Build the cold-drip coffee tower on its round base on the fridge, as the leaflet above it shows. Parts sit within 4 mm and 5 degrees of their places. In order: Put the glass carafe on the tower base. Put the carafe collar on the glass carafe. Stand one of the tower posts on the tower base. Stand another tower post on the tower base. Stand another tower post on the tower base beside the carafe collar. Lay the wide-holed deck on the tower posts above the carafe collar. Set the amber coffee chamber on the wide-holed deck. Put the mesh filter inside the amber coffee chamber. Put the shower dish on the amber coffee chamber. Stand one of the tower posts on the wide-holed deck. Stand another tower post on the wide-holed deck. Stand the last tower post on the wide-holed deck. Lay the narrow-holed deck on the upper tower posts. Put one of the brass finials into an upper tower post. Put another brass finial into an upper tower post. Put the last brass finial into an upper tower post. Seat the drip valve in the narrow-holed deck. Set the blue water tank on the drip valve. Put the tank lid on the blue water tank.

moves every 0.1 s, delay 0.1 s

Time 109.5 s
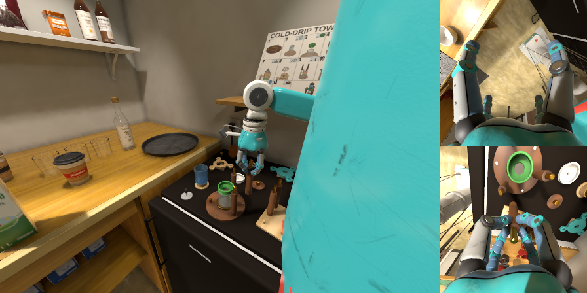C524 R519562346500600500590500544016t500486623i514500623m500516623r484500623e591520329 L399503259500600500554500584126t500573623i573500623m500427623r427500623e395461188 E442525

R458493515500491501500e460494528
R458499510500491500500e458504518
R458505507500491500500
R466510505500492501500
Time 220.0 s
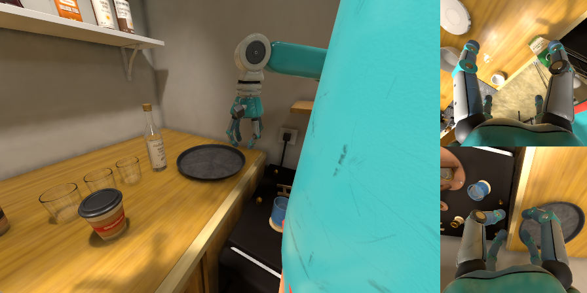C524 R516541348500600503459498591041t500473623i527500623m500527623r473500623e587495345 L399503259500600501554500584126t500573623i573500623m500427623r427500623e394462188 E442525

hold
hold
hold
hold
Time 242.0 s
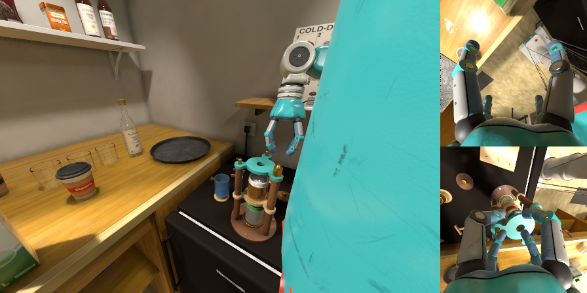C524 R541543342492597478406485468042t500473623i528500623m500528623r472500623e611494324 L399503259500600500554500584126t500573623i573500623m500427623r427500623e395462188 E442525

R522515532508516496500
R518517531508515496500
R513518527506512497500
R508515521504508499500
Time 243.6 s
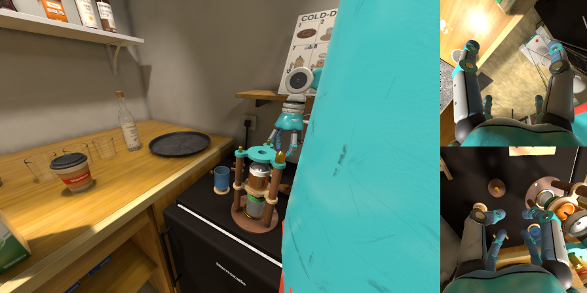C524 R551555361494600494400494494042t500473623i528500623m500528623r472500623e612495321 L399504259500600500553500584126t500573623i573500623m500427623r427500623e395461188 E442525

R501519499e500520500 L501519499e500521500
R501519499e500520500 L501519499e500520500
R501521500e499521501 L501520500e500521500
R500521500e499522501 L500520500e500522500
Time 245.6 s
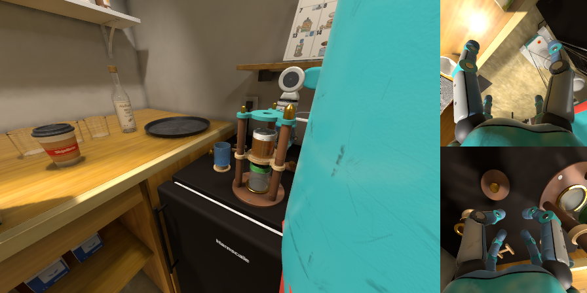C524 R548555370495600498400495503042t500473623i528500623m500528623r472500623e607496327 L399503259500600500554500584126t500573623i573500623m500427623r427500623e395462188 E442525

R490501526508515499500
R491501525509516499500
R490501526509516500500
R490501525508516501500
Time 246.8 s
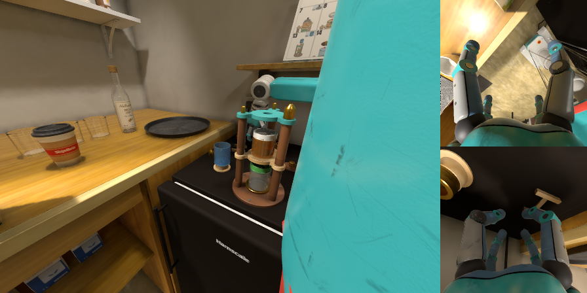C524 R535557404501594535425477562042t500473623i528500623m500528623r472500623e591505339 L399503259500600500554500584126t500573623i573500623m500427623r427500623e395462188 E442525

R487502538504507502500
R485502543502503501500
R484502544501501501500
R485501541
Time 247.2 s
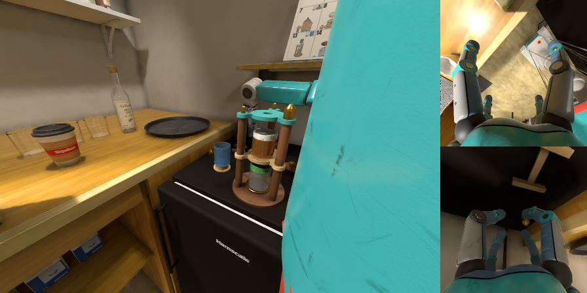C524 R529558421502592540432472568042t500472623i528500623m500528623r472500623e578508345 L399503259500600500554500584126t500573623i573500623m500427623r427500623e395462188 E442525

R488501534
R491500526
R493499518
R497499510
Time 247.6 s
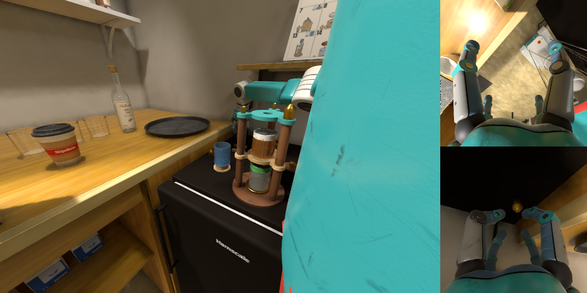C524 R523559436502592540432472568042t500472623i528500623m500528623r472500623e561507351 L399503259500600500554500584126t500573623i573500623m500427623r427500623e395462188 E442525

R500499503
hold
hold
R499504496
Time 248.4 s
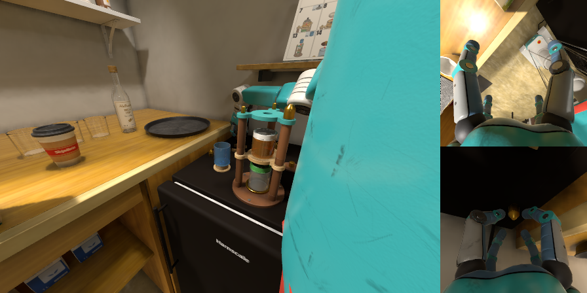C524 R522565435502591540432471568042t500472623i528500623m500528623r472500623e558509351 L399503259500600500554500584126t500573623i573500623m500427623r427500623e395462188 E442525

R500512499
R500507499
hold
R501498500
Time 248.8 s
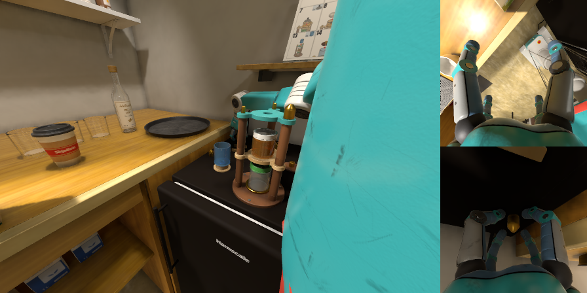C524 R522570435502591540432471568042t500472623i528500623m500528623r472500623e556511351 L399503259500600500554500584126t500573623i573500623m500427623r427500623e395462188 E442525

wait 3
Rt500505500i494500500m500496500r506500500
hold
Rt500505500i494500500m500496500
Rt500505500i494500500m500496500r506500500
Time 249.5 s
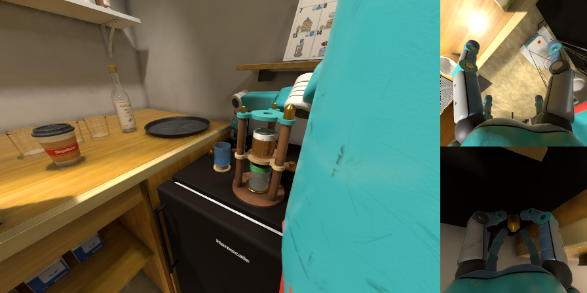C524 R522570435502591540432471568035t500477623i523500624m500525623r477500623e556511351 L399503259500600500554500584126t500573623i573500623m500427623r427500623e395462188 E442525

Rt500505500i494500500m500496500r506500500
Rt500505500i494500500m500496500r506500500
Rt500505500i494500500m500495500r506500500
Rt500505500i494500499m500495500r506500499
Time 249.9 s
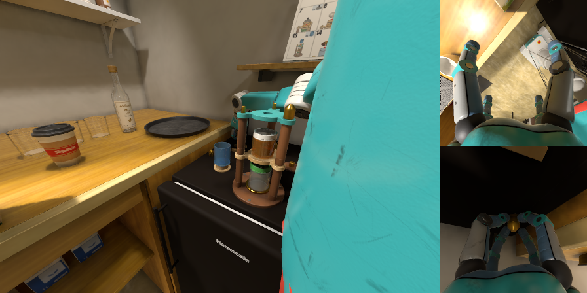C524 R522570435502591540432471568025t500482623i517500624m500521623r483500624e556511351 L399503259500600500554500584126t500573623i573500623m500427623r427500623e395462188 E442525

Rt500505500i498500499m500495500r501500499
Rt500501500i499500499m500495500
Rt500503499i494500498m500497499r506500498
Rt500506496i489500495m500492496r512500495
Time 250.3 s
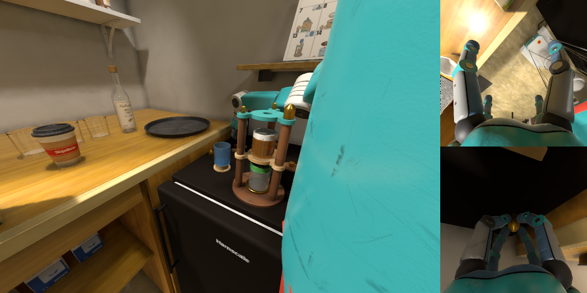C524 R522570435502591540432471568019t500485624i516500624m500517624r483500624e556511351 L399503259500600500554500584126t500573623i573500623m500427623r427500623e395462188 E442525

Rt500510495i485500493m500488494r515500493
Rt500509495
Rt500508496
Ri487500494m500489494
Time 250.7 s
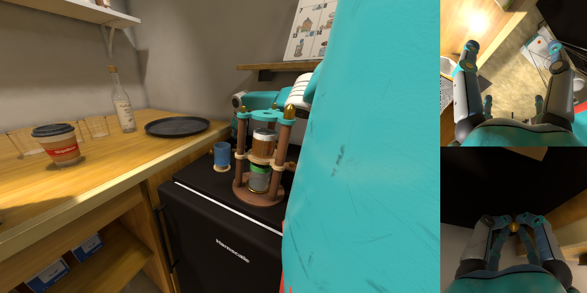C524 R522570435502591540432471568017t500486623i515500623m500517623r485500623e556511351 L399503259500600500554500584126t500573623i573500623m500427623r427500623e395462188 E442525

Rr513500494
hold
hold
R501491498
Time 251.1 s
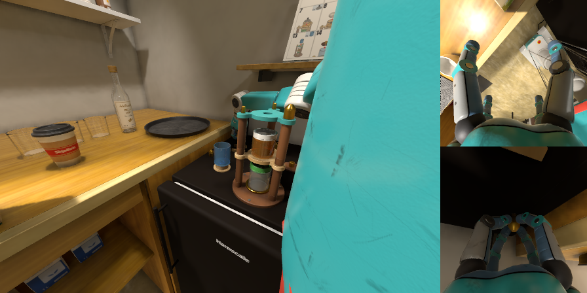C524 R522570435502591540432471568017t500486623i515500623m500516623r485500623e556511351 L399503259500600500554500584126t500573623i573500623m500427623r427500623e395462188 E442525

R501484494
R501478483
R501476471
R503474462
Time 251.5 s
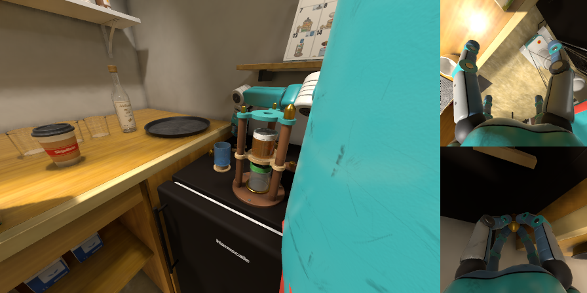C524 R522563430502591541432471568017t500486623i515500624m500516623r485500623e562510350 L399503259500600500554500584126t500573623i573500623m500427623r427500623e395462188 E442525

R504474456
R504473456499498499500
R505473460498495499500
R505476468497489499500
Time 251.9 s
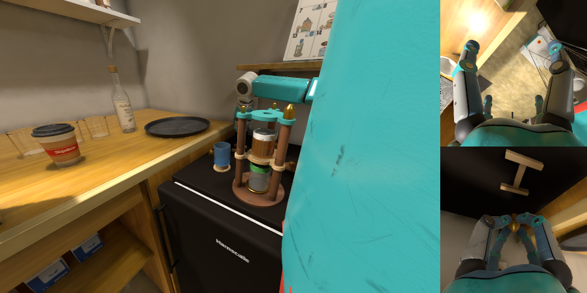C524 R523552411501592540430472566017t500486623i515500624m500516623r485500623e578507345 L399503259500600500554500584126t500573623i573500623m500427623r427500623e395462188 E442525

R505480475496484498500
R505481478495482498500
R505481479495482499500
R505480479496481499500
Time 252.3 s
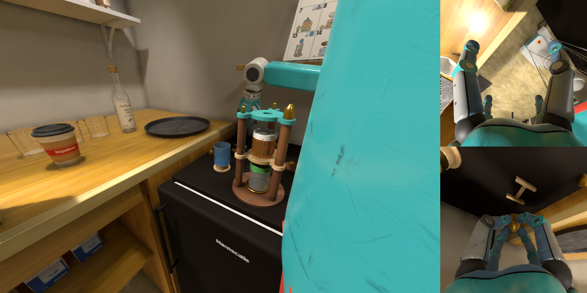C524 R525543400495594534416477549017t500486623i515500624m500516623r485500623e587501343 L399503259500600500554500584126t500573623i573500623m500427623r427500623e395462188 E442525

R506480479497481499500
R506480478497482500500
R505480479497482500500
R505480479498481500500
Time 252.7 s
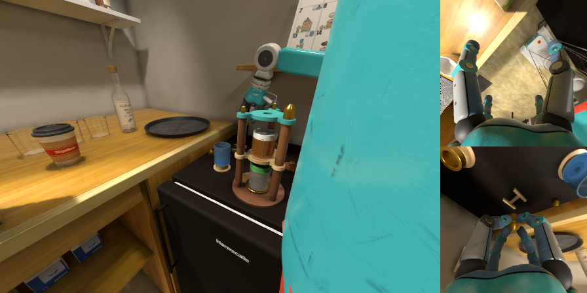C524 R527535391487595527405480525017t500486623i515500624m500516623r485500623e595496339 L399503259500600500554500584126t500573623i573500623m500427623r427500623e395462188 E442525

R506480479498481500500
R506481479498482501500
R506481479499482502500
R506481479499481502500
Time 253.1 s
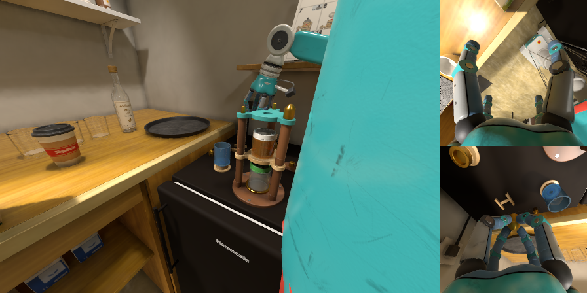C524 R530527381479596520402479497017t500486623i515500624m500516623r485500623e600494335 L399503259500600500554500584126t500573623i573500623m500427623r427500623e395462188 E442525

R505480479500481502500
R505481479500481502500
R506481478500482502500
R506481478501482503500
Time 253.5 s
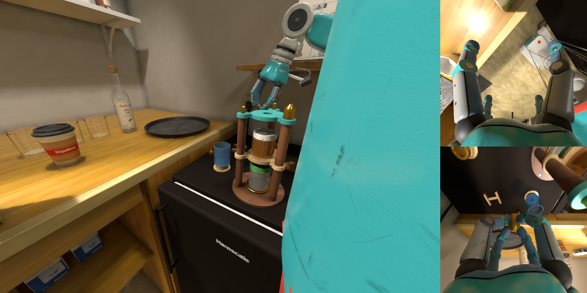C524 R532519372471595513408476469017t500486623i515500624m500516623r485500623e604495331 L399503259500600500554500584126t500573623i573500623m500427623r427500623e395462188 E442525

R505482478501482503500
R505483478501482503500e508502491
R505484477502482504500e512495488
R505485476502483504500e511496488
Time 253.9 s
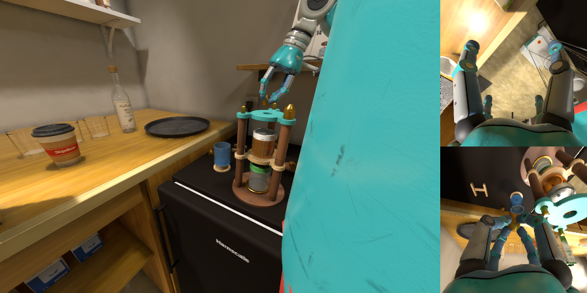C524 R534511362464593506421473445017t500486623i515500624m500516623r485500623e607496327 L399503259500600500554500584126t500573623i573500623m500427623r427500623e395462188 E442525

R504487475502485504500
R503490478
R502493483e507496493
R501496490e505492496
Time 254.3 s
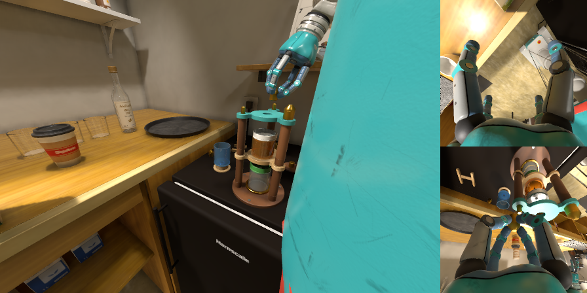C524 R535507352459591502433471432017t500486623i515500624m500516623r485500623e611497323 L399503259500600500554500584126t500573623i573500623m500427623r427500623e394462188 E442525

hold
hold
hold
hold
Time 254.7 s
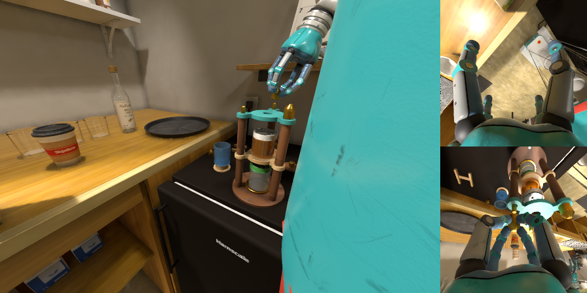C524 R535506350459591502433471432017t500486623i515500624m500516623r485500623e612495322 L399503259500600500554500584126t500573623i573500623m500427623r427500623e394462188 E442525

R500498499499500493500
R499498499499500487500
R498498500500500490500
hold
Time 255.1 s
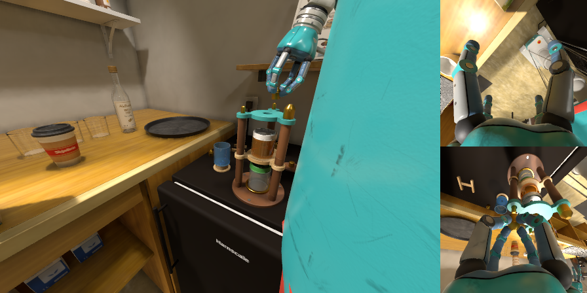C524 R535506350471596501430479432017t500486623i515500624m500516623r485500623e610488326 L399503259500600500554500584126t500573623i573500623m500427623r427500623e395462188 E442525

hold
hold
R501501499
R501503499
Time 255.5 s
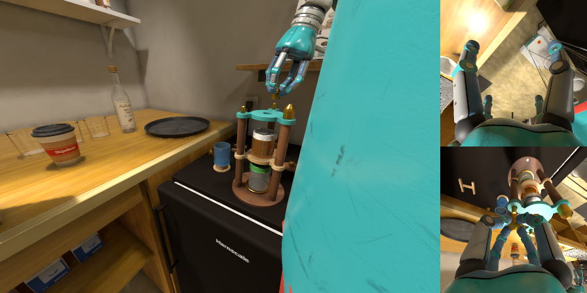C524 R535507350471596501429480432017t500486623i515500624m500516623r485500623e610488326 L399503259500600500554500584126t500573623i573500623m500427623r427500623e394462188 E442525

R501504499
R501504499
R500503500
R500504500
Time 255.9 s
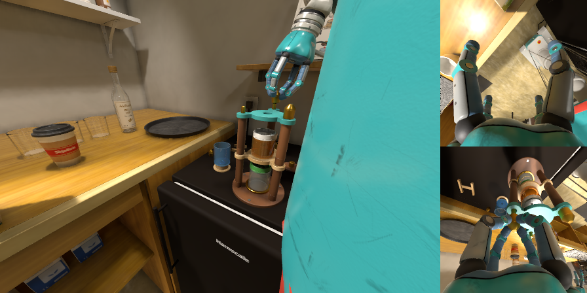C524 R535509350471596501429480432017t500486623i515500624m500516623r485500623e611489326 L399503259500600500554500584126t500573623i573500623m500427623r427500623e394462188 E442525

R500506500
R501507499
R501507499
R501506499
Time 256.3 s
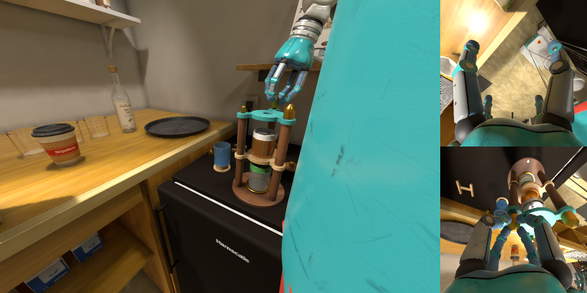C524 R535512350471596501429480432017t500486623i515500624m500516623r485500623e611490325 L399503259500600500554500584126t500573623i573500623m500427623r427500623e394462188 E442525

hold
hold
hold
Rt500504498i493500497m500494497r506500497
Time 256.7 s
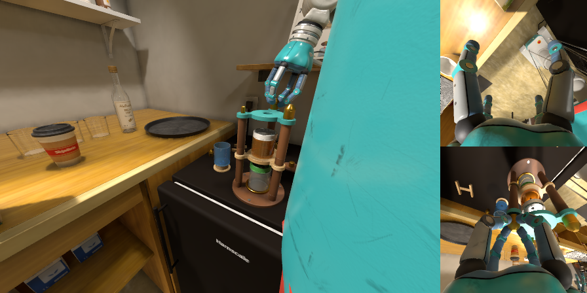C524 R535513350471596501430480432017t500486623i514500623m500516622r485500623e611491324 L399503259500600500554500584126t500573623i573500623m500427623r427500623e395462188 E442525

Rt500499500i499500500m500499500r501500500
Rt500498500i501500500m500501500r499500500
Rt500498500i503500500m500503500r497500500
R500500500t500497500i504500500m500504500r496500500
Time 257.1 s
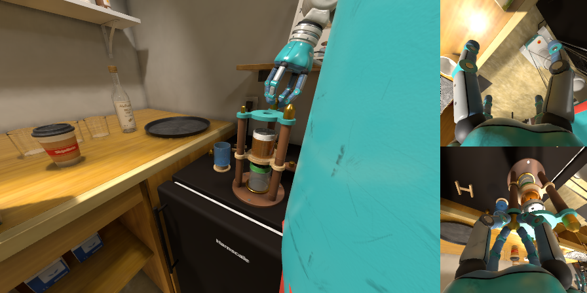C524 R535513350471596501429480432020t500484623i516500624m500518623r483500624e611491324 L399503259500600500554500584126t500573623i573500623m500427623r427500623e394462188 E442525

Rt500494500i508500499m500507500r494500499
Rt500494500m500505501
Ri504500500m500502501r497500500
hold
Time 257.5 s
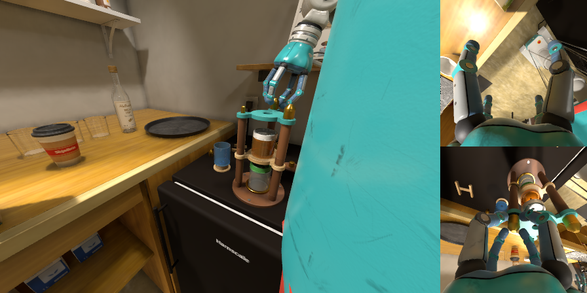C524 R535513350471596501429480432032t500478623i522500623m500523623r478500623e611491324 L399503259500600500554500584126t500573623i573500623m500427623r427500623e395462188 E442525

Rm500499500
hold
hold
R501490499t500496500i504500500m500504500r496500500
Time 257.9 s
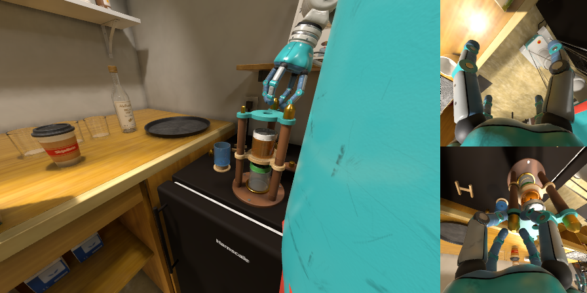C524 R535513350471596501429480432032t500477623i523500624m500523623r477500623e611491324 L399503259500600500554500584126t500573623i573500623m500427623r427500623e395462188 E442525

R501481500
R500478504
R499481509
R497491517500500498500
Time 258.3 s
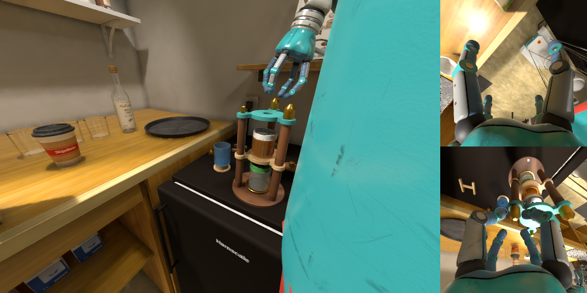C524 R535506351471596501429480432040t500474623i527500624m500526623r474500623e610488326 L399503259500600500554500584126t500573623i573500623m500427623r427500623e395462188 E442525

R495501525
R490512529500500497500
R484521528500500497500
R479529524500501497500 L501499500
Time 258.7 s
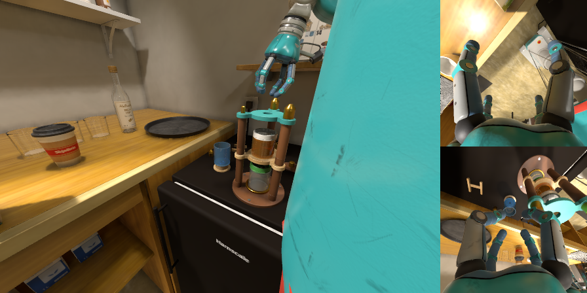C524 R531509362475597501429482432040t500473623i527500624m500527623r473500623e606483332 L399503259500600500554500584126t500573623i573500623m500427623r427500623e394462188 E442525

R475536519500501497500e484483516
R473540513500500497500e481480518
R474540508501500497500e477478518
R477535505501500498500e475478517 L500499500
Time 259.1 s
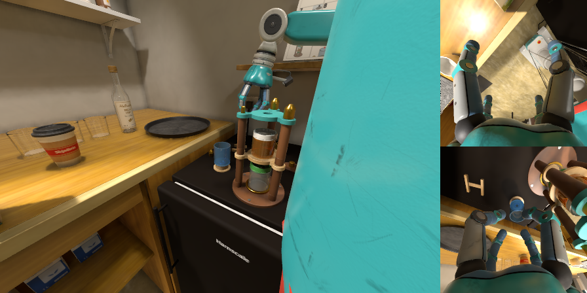C524 R520525370480598500428485433040t500473623i527500624m500527623r473500623e598476340 L399503259500600501554500584126t500573623i573500623m500427623r427500623e395462188 E442525

R481530504500500498500e476481515
R484526503500500499500e480498513
R486524503501501499500e485521511
R487521502e488527509
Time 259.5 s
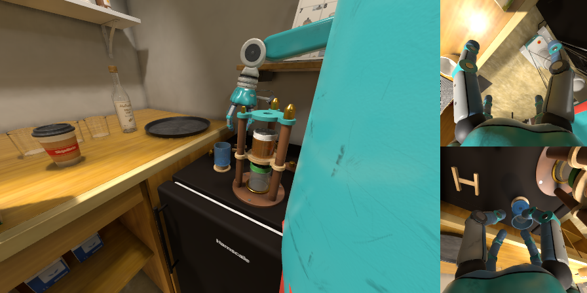C524 R512539372484599500427488432040t500473623i527500624m500527623r473500623e588469347 L399503259500600501554500584126t500573623i573500623m500427623r427500623e395462188 E442525

R492512500500500500500
R498503499
R501499499
hold
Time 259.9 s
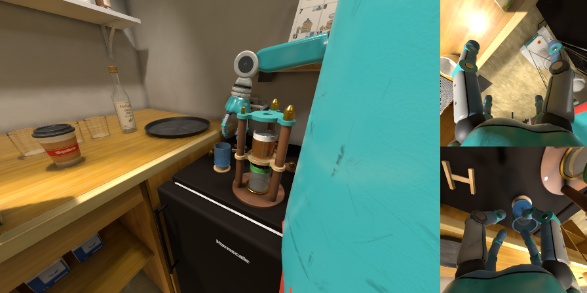C524 R509544372484599501427489433040t500473623i527500624m500527623r473500623e585477349 L399503259500600500554500584126t500573623i573500623m500427623r427500623e395462188 E442525

R500498500 L501498499
R500494500 L500495499
R501488499e500491500 L500488499e500490500
R501482499e500484500 L501481499e500482500
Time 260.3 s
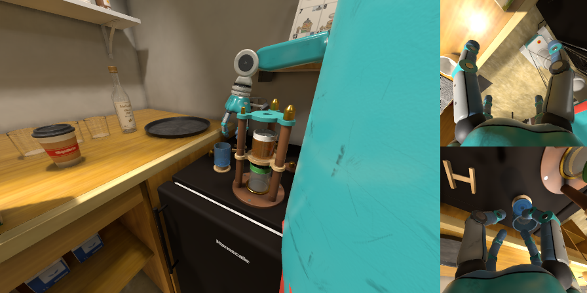C524 R509543373484599501427489433040t500473623i527500624m500527623r473500623e585477349 L399502259500600500554500584126t500573623i573500623m500427623r427500623e395462188 E442525

R501477499e500479500 L501476500e500477500
R501473499e500477500 L501473500e501475500
R500472500e500477500 L501472500e501475500
R501474500e500478500 L500474499e500477499
